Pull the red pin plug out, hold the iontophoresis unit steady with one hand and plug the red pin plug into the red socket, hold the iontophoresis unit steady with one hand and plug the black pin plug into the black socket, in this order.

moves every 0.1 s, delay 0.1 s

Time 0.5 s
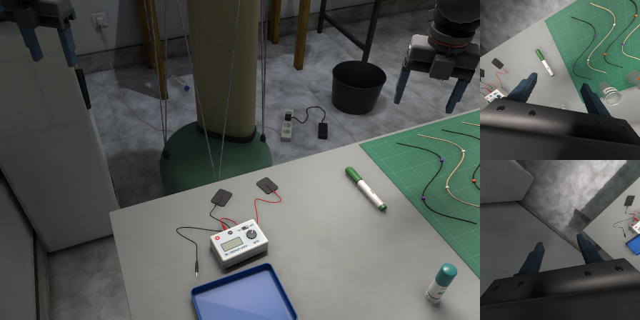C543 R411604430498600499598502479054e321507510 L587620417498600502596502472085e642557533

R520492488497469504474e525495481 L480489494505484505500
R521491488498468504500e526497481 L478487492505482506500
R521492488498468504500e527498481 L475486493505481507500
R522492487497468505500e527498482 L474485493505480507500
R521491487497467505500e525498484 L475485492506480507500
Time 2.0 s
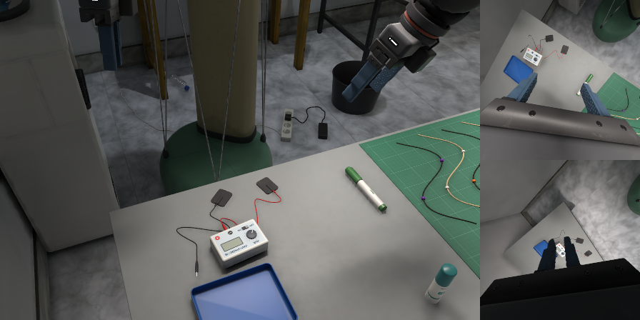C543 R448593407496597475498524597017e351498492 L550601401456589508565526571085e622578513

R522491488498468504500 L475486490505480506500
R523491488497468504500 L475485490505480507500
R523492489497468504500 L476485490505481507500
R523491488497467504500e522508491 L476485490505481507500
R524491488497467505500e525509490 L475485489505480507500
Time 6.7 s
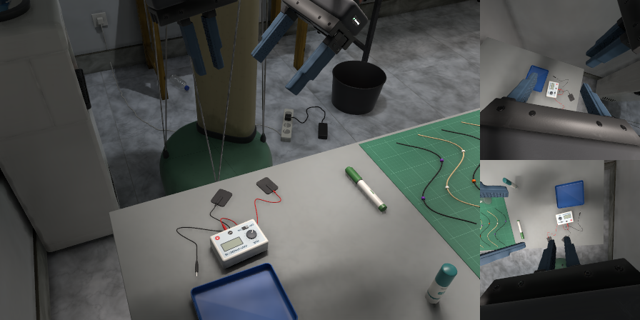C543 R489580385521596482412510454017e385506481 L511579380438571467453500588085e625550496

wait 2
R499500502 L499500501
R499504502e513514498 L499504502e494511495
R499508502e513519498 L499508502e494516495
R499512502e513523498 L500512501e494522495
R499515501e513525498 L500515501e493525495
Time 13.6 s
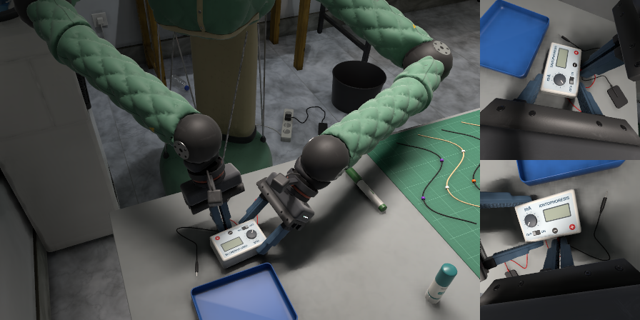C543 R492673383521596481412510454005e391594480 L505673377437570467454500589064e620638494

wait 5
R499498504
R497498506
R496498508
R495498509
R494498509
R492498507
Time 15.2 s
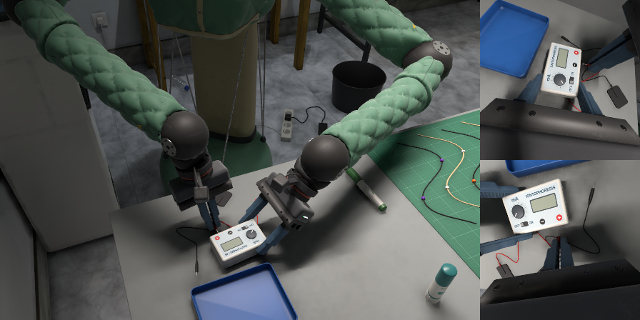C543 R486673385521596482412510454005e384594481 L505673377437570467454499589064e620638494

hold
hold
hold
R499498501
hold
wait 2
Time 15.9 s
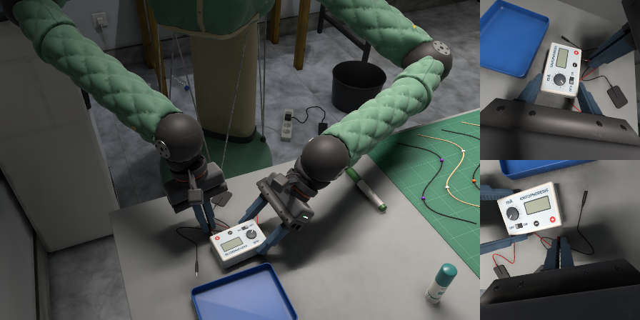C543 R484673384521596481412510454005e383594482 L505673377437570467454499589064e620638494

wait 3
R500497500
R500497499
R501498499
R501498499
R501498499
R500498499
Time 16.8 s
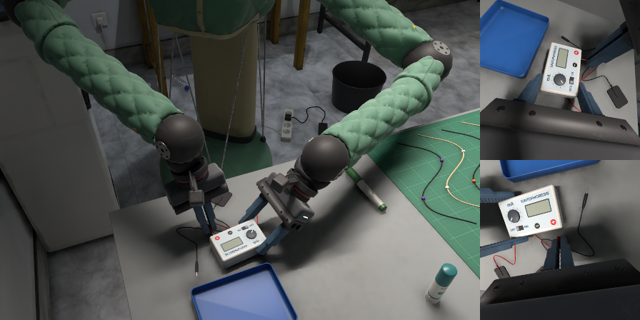C543 R485673383521596482412510453005e384594481 L505673377437570467454499589064e620638494

R500498499
R501498498e515504498
R501498498e515504498
R501498499e515508497
R501499500
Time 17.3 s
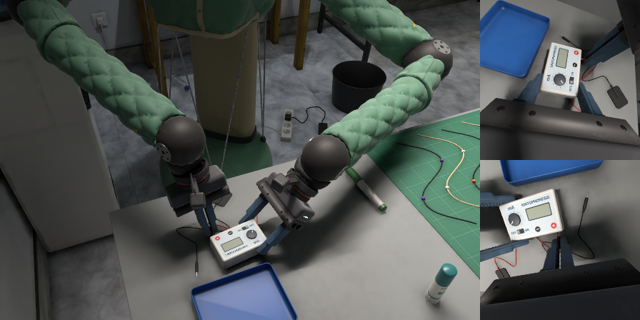C543 R485673382521596482412510454005e386593481 L505673377437570467453500588064e620638494

R500498500
hold
hold
R501498499
R502498497
R502498497
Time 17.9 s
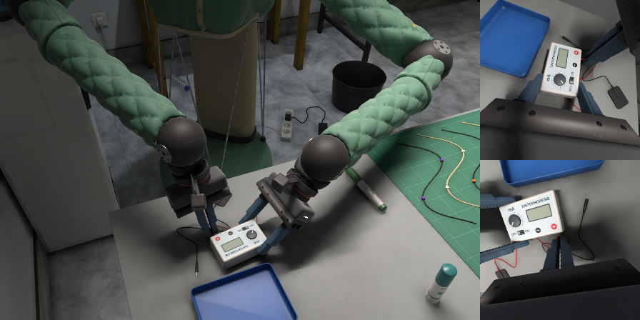C543 R486673381521596482412510454005e387594481 L505673377437570467453500588064e620638494

R502498497 L498498503500502500500
R502498496
R502498496
hold
hold
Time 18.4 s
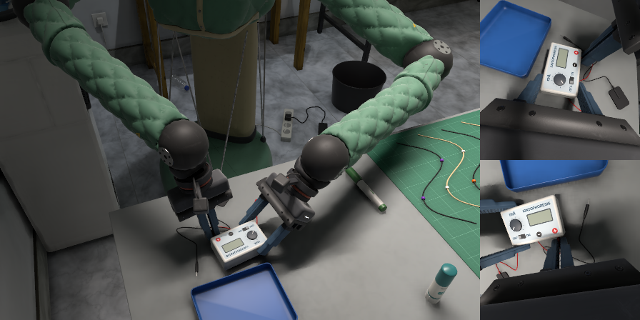C543 R486673379520596482412510453005e390595481 L506673377438570466452500588064e620638494

R500498502
R499498503
R499498504
R498498503
R499498503
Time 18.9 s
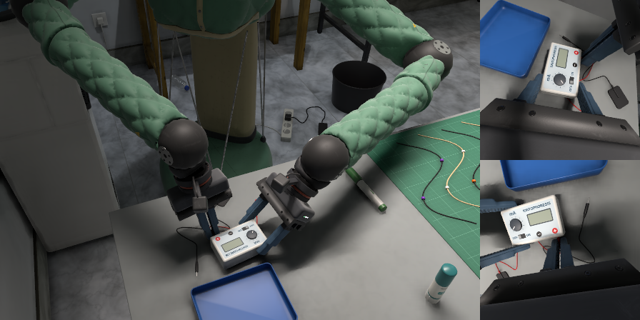C543 R486673380521596482412510454005e388595481 L505673377437570467453500588064e620638494

hold
hold
hold
R500498501500500500512
hold
hold
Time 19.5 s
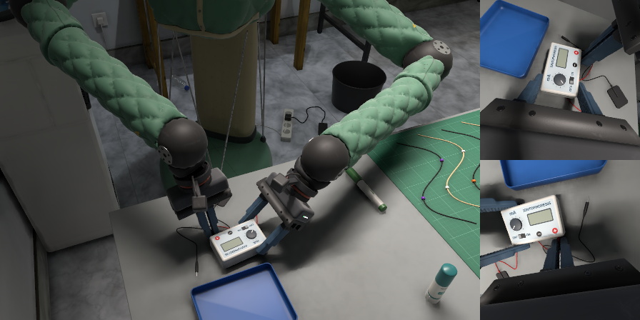C543 R486673380521596482412510454011e388595481 L505673377437570467454500589064e620638494

R499498502
R498495504
R496490506
R493484506500502500500
R491479502501505501500e505492499
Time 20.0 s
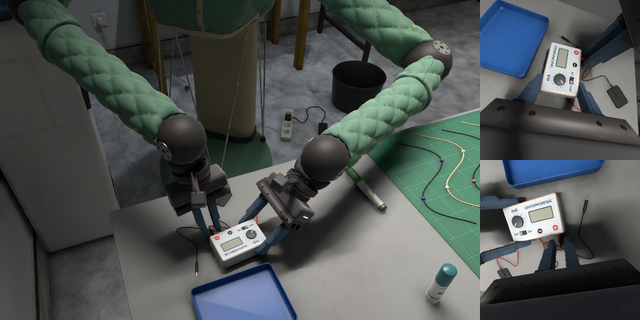C543 R485671381521596481412510454017e386594481 L505673377437570467454500589064e619638494

R490478491503511503500e520490497
R490480475504518506500e545495493
R491488465505521508500e564505493
R492500465505521507500e574518495
R493507474503516506500e568523498 L500498501
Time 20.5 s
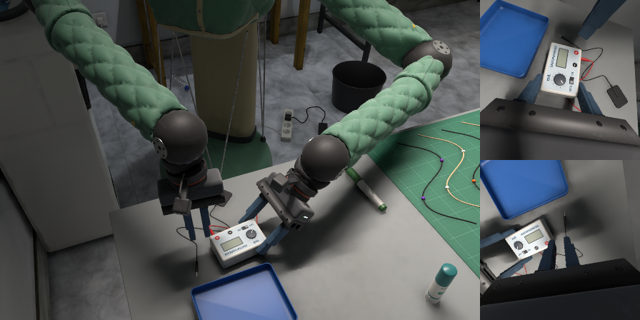C543 R481663370507598484402504480017e397588480 L505673377437570468454499589064e620638494

R495510487502509504500e552522501
R497507497500504501500 L499498501
hold
R498499502
L500498501
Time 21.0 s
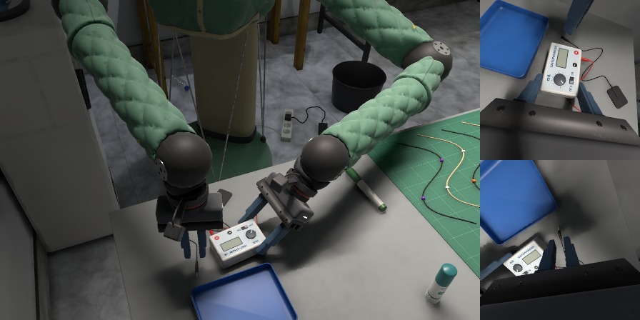C543 R479667364502599486400501493017e412592479 L505673377437571467454500589064e619638494

L500498501
hold
R500498502
hold
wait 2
R499506501501500501500
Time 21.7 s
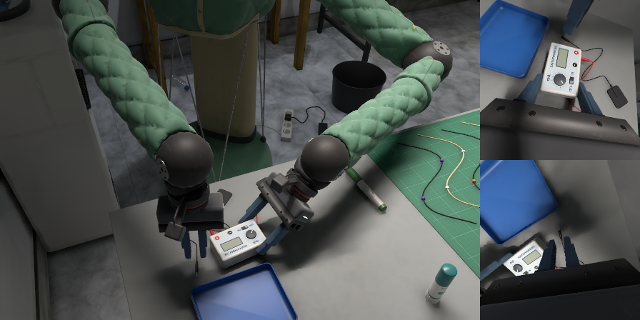C543 R479667364502599486400501493017e412592479 L505673377437570468454499589064e619638494

R499513500
R500515501501500501500
R498512501 L500498501
R499510503
R499508503
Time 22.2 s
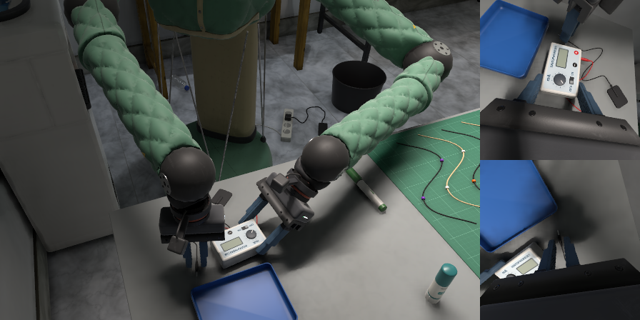C543 R479674363500599488400499493017e417597480 L505673377437570468454499589064e619638494

R499504503
hold
hold
R499499503500500500483 L499498501
hold
hold
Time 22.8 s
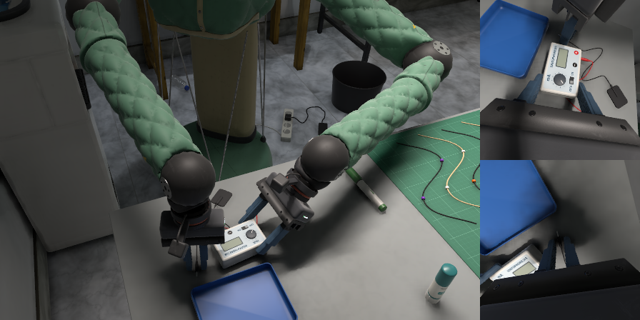C543 R479676363500599488400499493014e417599480 L505673377437570468454499589064e619638494

hold
hold
L500498501
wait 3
R499491503
R498483505500499500500
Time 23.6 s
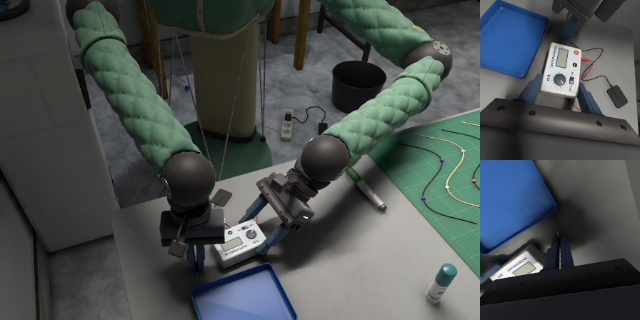C543 R479676363500599488400499493005e417599480 L505673377437570468454499589064e619638494

R496477513500495499500e490491500
R493476525500491497500e466486499 L499498501
R493482539501486495500e454488501 Le493507496
R498488549502482495500e452494503
R514496546502481495500e474504503
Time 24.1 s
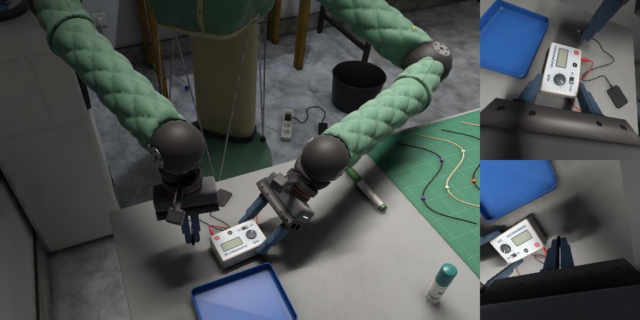C543 R477667375506599489403503477005e398589480 L505673377437571468454500589064e619639494

R528503539502482495500e496512500
R529508526502486496500 L501498501e495502496
R522510514501491497500
R512510504501496498500
R505510499 L498498502
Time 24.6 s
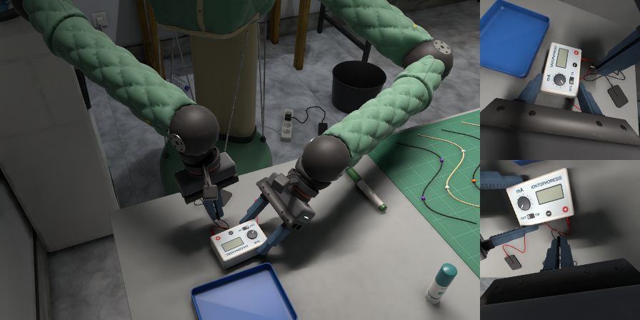C543 R488670389515599494412510454005e390590480 L505673377437570468454500589064e620638494

R502506498
hold
L499498501
L499498501
hold
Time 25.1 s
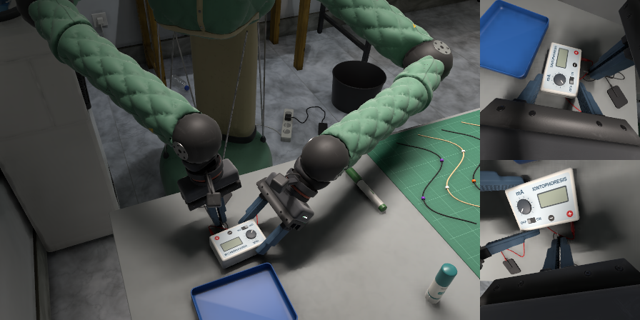C543 R489673388515599494412511454005e392593480 L505673377437570468454500589064e619638494

hold
L500498501
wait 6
R501497499
R502497497
R502498497
R502498497
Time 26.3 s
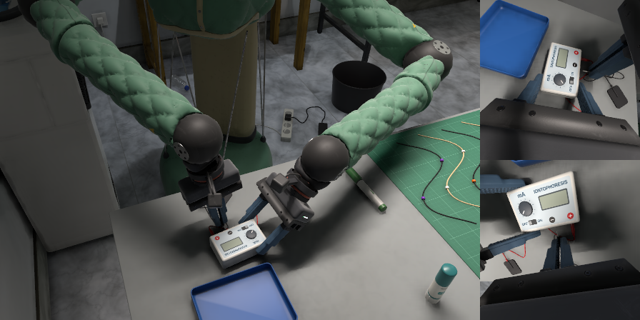C543 R490673387515599494412511454005e393594480 L505673377437570468454499589064e620638494

R501498497
R501498498
R501498499
R501498499
R501498498
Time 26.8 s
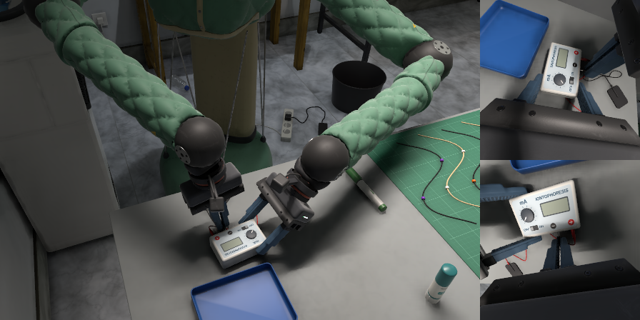C543 R491673385515599494412511454005e396594480 L505673377437570468454499589064e620638494

R501498498
R501498499499500500500 L499498502
hold
hold
R500498499
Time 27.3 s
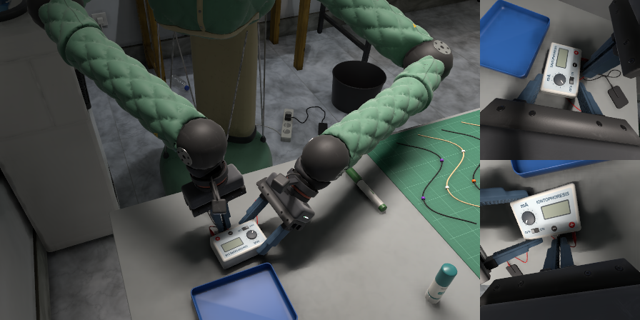C543 R492673384515599494412510453005e398595480 L505673377437570467453500588064e620638494

R501498498
R502498497
R502498496
R502498496
R501498497
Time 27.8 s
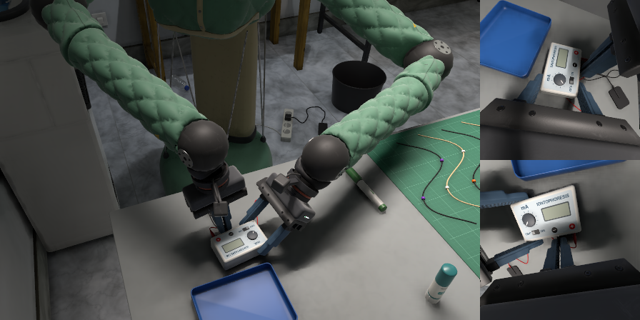C543 R492673383515599494412511453005e400595480 L505673377438570466453500588064e620638494

hold
hold
R500498501
R499498503
R498498504
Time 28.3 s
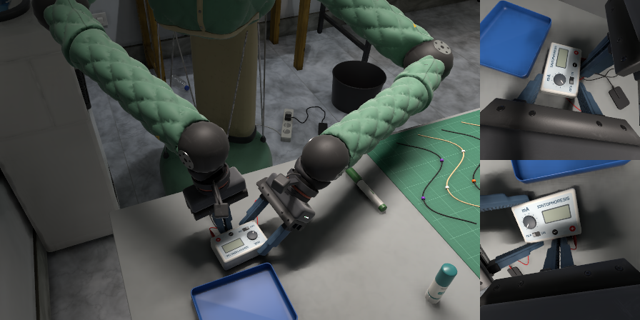C543 R492673383515599494412511453005e400595480 L506673377438570466452500588064e620638494

R498498504
hold
hold
hold
R499498501500500500512 L499498501500500500520
hold
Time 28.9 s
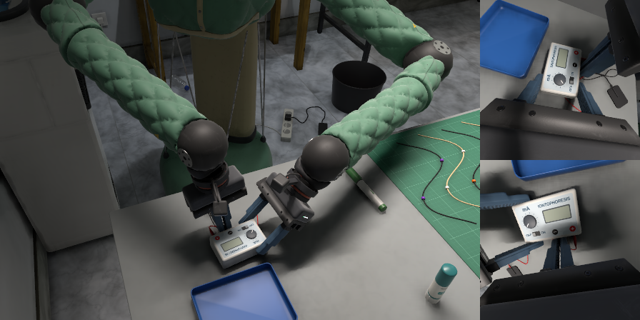C543 R492673383515599494412510453005e399595480 L505673377437570468454499589064e620638494

hold
hold
R499495503 L502495502
R497489505 L505490504
R495481507e501495500 L508482505
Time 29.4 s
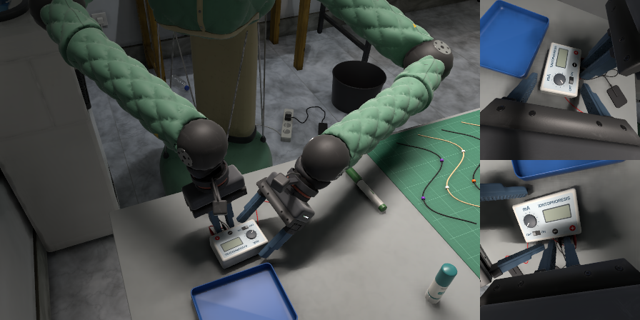C543 R492672384515599494412511453017e399595480 L506672377437570468454499589084e620638494

R493473508e498489500 L510476507e499501499
R492466510e496486500 L511470508e506489501
R492460512e495484500 L511464508
R491456511e494483501 L512458506
R493458511e495485502 L510459506
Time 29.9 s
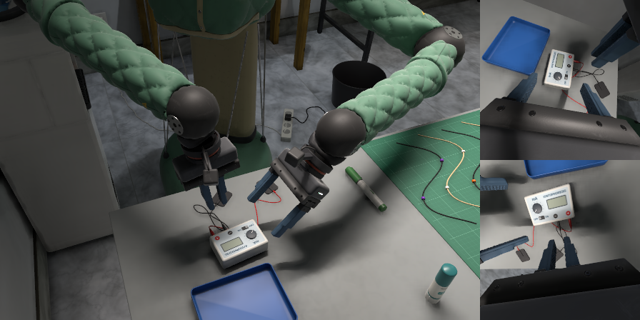C543 R488656388515599494412510453017e391585480 L511657381437570467454500589084e625630496

R494467510e499489501 L507467505
R496476507 L505476503
R497486504 L502486503
hold
L500497501
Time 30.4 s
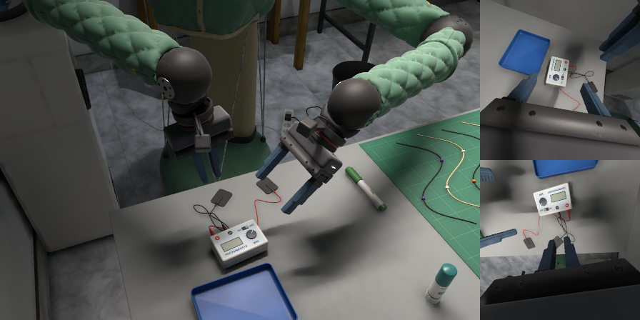C543 R486643391515599494412510453017e385577482 L514645382437570468454499589084e628624497

hold
hold
L499498502
hold
hold
hold
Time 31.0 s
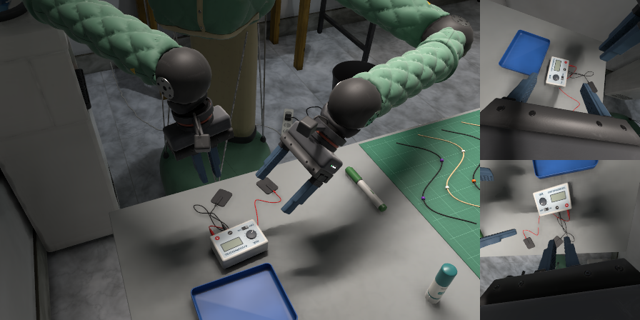C543 R486643391515599494412510453017e385576482 L514645382437570468454499589084e628624497

hold
hold
hold
hold
hold
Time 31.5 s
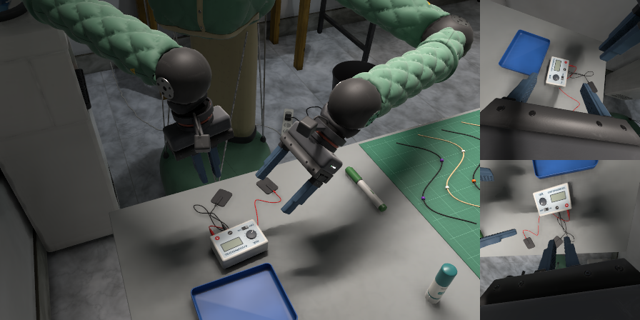C543 R486643391515599494412510453017e385577482 L514645382437570468454499589084e628624497

hold
hold
hold
hold
hold
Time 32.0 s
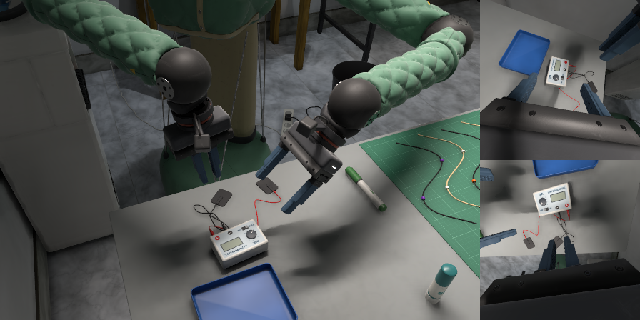C543 R486643391515599494412510453017e385577482 L514645382437570468454499589084e628624497

done
